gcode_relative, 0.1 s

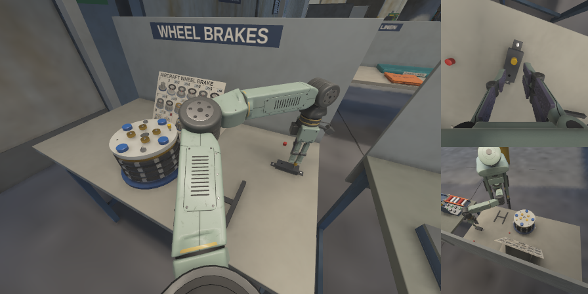R 648 -360 90, -1 0 -100, -95 32 1, 33. Base. Head -8 40. Camera 240 -12 509, 76 -10 -64, -13 -99 0

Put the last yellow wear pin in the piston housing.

G91 G1 X-1.2 Y-3.3 Z-0.8
